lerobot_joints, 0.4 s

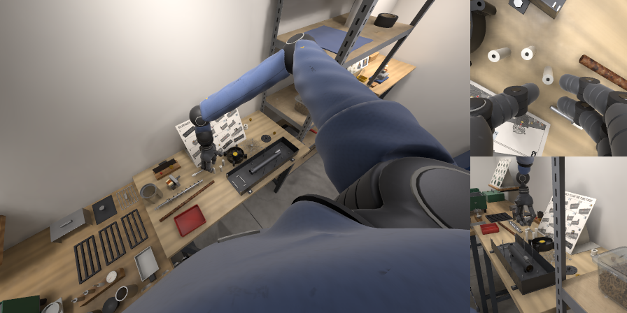R joints 87 29 -118 110 -63 -12 35, 635 -106 936, 0 0 -100, -69 73 0, 22, tips 0 -23 177, 15 22 178, -15 22 178. Torso joints 930. Base. Head -24 55. Camera 124 -35 1735, 52 -23 -82, -41 -91 0
{"j1.pos": 87.3, "j2.pos": 28.8, "j3.pos": -118.3, "j4.pos": 109.6, "j5.pos": -62.9, "j6.pos": -11.9, "j7.pos": 35.2, "grip.pos": 15, "thumb_x.pos": 0.0, "thumb_y.pos": -22.9, "thumb_z.pos": 176.7, "index_x.pos": 15.2, "index_y.pos": 22.1, "index_z.pos": 178.4, "middle_x.pos": -15.2, "middle_y.pos": 21.9, "middle_z.pos": 178.0, "t1.pos": 930.4, "forward.pos": 0.0, "left.pos": 0.0, "turn_left.pos": 0.0, "pan.pos": -23.9, "tilt.pos": 54.8}

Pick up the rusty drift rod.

{"j1.pos": 87.4, "j2.pos": 28.8, "j3.pos": -118.3, "j4.pos": 109.6, "j5.pos": -62.9, "j6.pos": -11.8, "j7.pos": 35.2, "grip.pos": 54, "thumb_x.pos": 0.0, "thumb_y.pos": -65.4, "thumb_z.pos": 182.5, "index_x.pos": 15.2, "index_y.pos": 61.2, "index_z.pos": 183.1, "middle_x.pos": -15.2, "middle_y.pos": 64.0, "middle_z.pos": 183.3, "t1.pos": 930.4, "forward.pos": 0.0, "left.pos": 0.0, "turn_left.pos": 0.0, "pan.pos": -23.9, "tilt.pos": 54.8}
